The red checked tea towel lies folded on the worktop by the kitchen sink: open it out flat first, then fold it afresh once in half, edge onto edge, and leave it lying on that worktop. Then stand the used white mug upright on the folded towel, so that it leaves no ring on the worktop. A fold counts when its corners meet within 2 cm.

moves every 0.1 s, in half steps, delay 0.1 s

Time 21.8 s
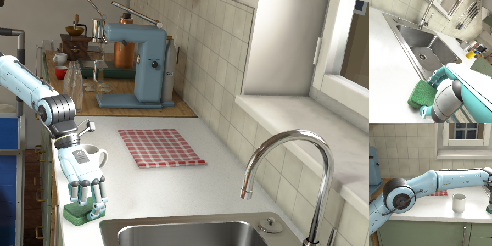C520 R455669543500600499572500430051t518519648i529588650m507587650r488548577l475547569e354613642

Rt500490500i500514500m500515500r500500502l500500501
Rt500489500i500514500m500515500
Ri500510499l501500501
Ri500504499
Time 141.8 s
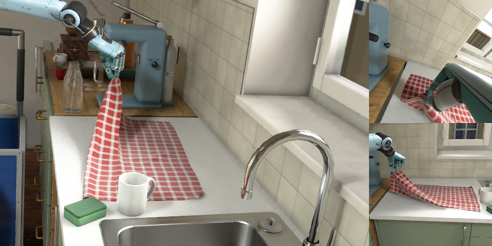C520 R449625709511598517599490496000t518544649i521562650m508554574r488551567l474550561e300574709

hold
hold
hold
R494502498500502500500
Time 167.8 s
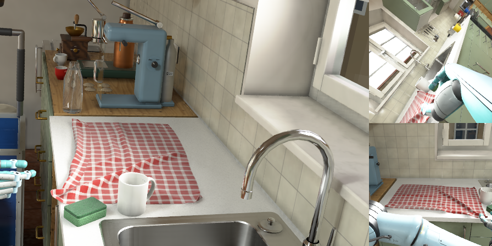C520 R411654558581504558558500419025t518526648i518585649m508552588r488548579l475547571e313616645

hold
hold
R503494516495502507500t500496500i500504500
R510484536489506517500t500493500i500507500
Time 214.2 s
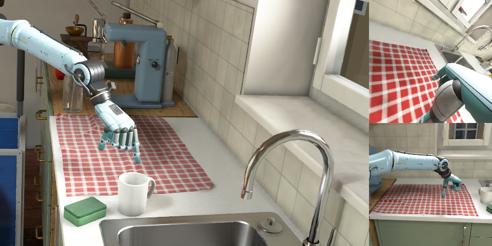C520 R467661615500600500587500451083t518487647i518623648m508552588r488548579l475547571e342590681

hold
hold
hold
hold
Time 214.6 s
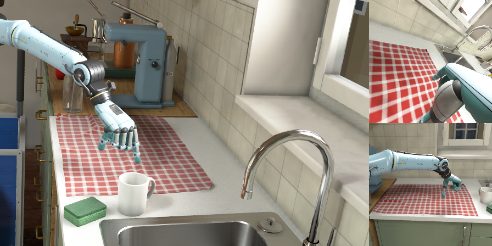C520 R467661615500600500587500451083t518487647i518623648m508552588r488548579l475547571e342590681

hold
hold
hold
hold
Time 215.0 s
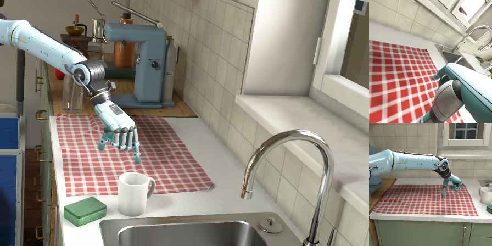C520 R467661615500600500587500451083t518487647i518623648m508552588r488548579l475547571e342590681

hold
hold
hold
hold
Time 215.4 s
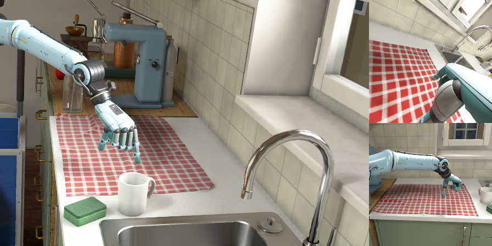C520 R467661615500600500587500451083t518487647i518623648m508552588r488548579l475547571e342590681

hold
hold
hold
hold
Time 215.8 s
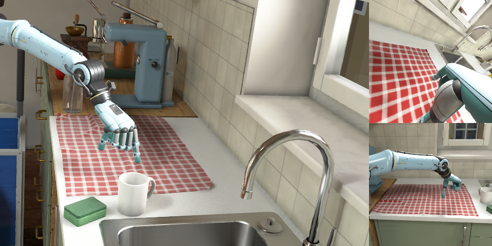C520 R467661615500600500587500451083t518487647i518623648m508552588r488548579l475547571e342590681

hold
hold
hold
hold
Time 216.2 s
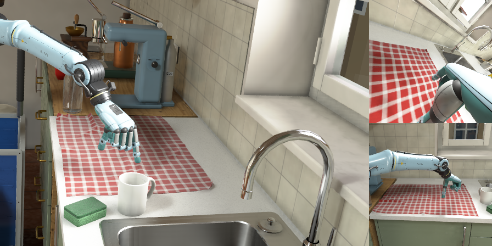C520 R467661615500600500587500451083t518487647i518623648m508552588r488548579l475547571e342590681

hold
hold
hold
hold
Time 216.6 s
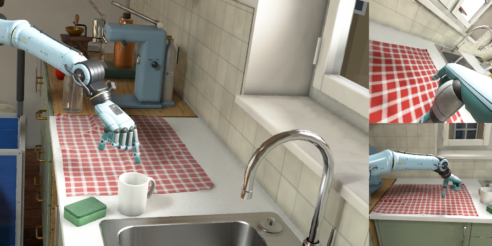C520 R467661615500600500587500451083t518487647i518623648m508552588r488548579l475547571e342590681

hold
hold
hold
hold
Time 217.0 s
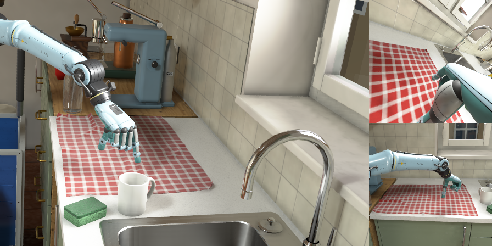C520 R467661615500600500587500451083t518487647i518623648m508552588r488548579l475547571e342590681

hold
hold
R498526499
R498552499
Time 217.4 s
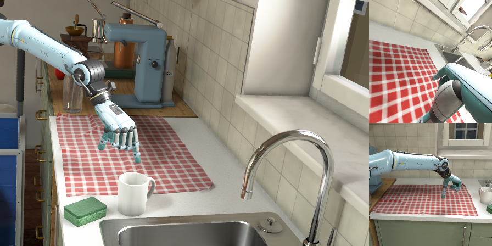C520 R467661615500600500587500451083t518487647i518623648m508552588r488548579l475547571e342590681

R498568499
R496566499
R496550499
R494534498
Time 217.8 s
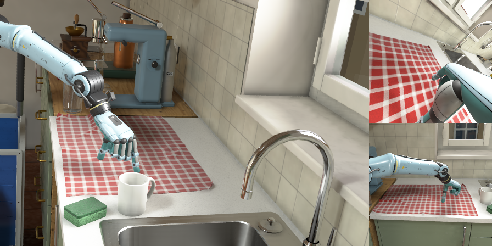C520 R467671615499600500587500451083t518487647i518623648m508552588r488548579l475547571e343592680

R492516493
R488508487500502500500
R482506479500504500500
R476506472
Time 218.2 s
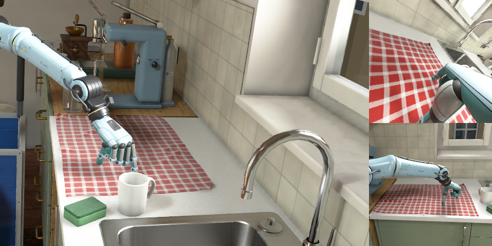C520 R466673614500600500587500451083t518487647i518624648m508552588r488548579l475547571e343592680

R473504469500506500500
R472504466t499501500
R472504466500506500500
R473504469i499501499
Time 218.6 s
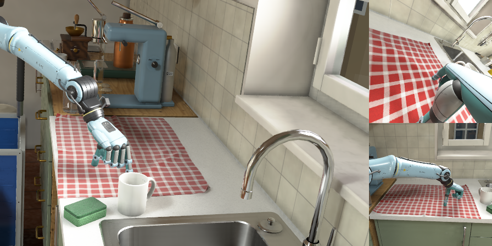C520 R462673609500600500586500448084t519487646i519624648m508552588r488548579l475547571e342592679

R478504477500504500500
Rt499501500
hold
hold
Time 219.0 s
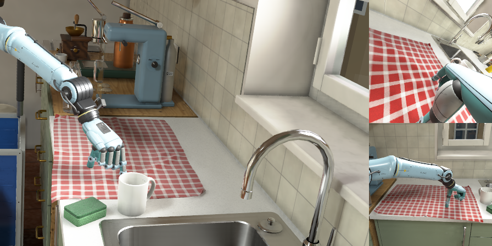C520 R460673606500600500585500447082t518487646i518621649m508552588r488548579l475547571e340592678

Rt499503500i499505498
Rt499505501
Ri499506498
Rt500503501i500505498
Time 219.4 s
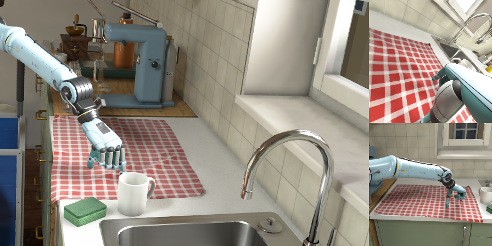C520 R459673606500600500584500447080t518489647i517622648m508552588r488548579l475547571e340592678

Ri501505498
Ri501501500
Ri500498501
hold
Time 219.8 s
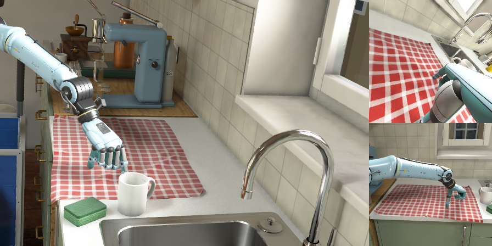C520 R459673606500600500584501446082t518490647i518627647m508552588r488548579l475547571e340592678

Ri500497501
hold
hold
Ri500498501
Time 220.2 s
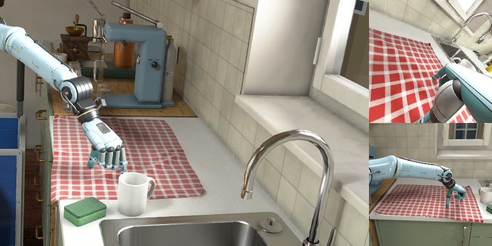C520 R459673606500600500584500446081t518490647i518625647m508552588r488548579l475547571e340592678

hold
Rt501502500i501498501
hold
hold
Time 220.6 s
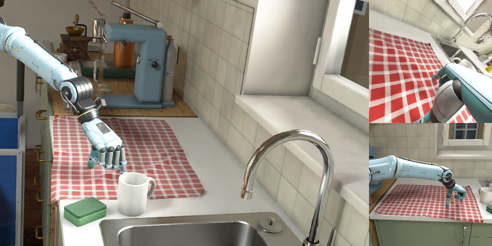C520 R459673606500600500584500446079t518491647i518624648m508552588r488548579l475547571e340592678

Rt500501500
hold
hold
hold
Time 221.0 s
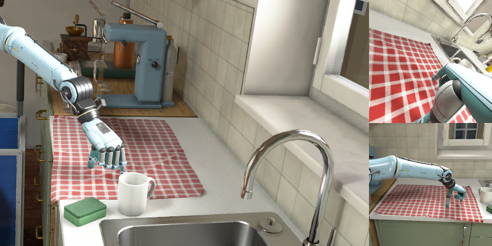C520 R459673606500600500584500446079t519491647i518624648m508552588r488548579l475547571e340592678

hold
hold
hold
hold
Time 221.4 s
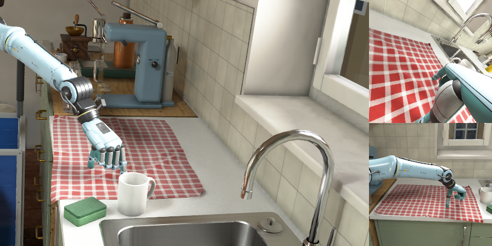C520 R459673606500600500584500446079t518491647i518624648m508552588r488548579l475547571e340592678

hold
Ri499500500
hold
hold
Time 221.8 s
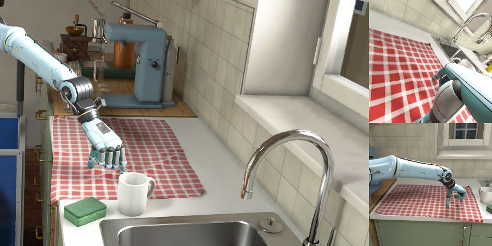C520 R459673606500600500584500446079t518491647i518624648m508552588r488548579l475547571e340592678

hold
hold
Ri501500500
hold
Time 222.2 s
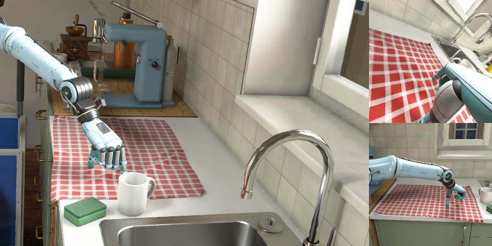C520 R459673606500600500585500447079t518491647i518624648m508552588r488548579l475547571e340592678

hold
hold
hold
hold
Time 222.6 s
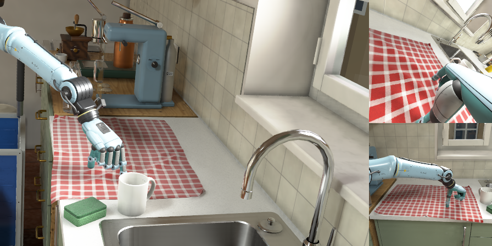C520 R459673606500600500584500446079t518491647i518623648m508552588r488548579l475547571e340592678

hold
Ri500502499
hold
hold
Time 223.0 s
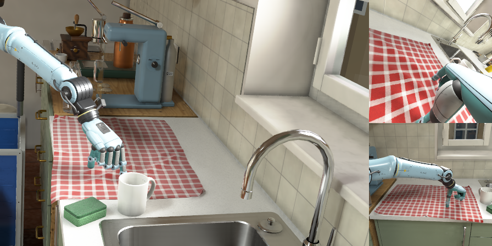C520 R459673606500600500584500446078t518491647i518622648m508552588r488548579l475547571e340592678

Ri500503499
hold
Ri500504499
hold
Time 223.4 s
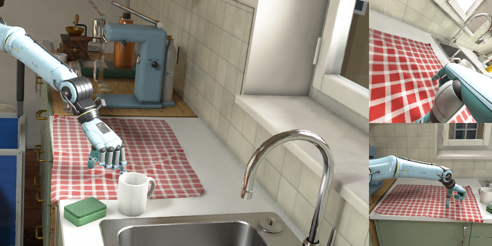C520 R459673606500600500584500446079t518491647i518624648m508552588r488548579l475547571e340592678

hold
hold
Rt501500500
Ri500499500
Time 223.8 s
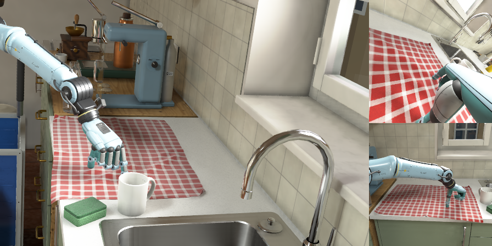C520 R459673606500600500584500446080t518491647i518626647m508552588r488548579l475547571e340592678

hold
hold
Ri500499501
hold
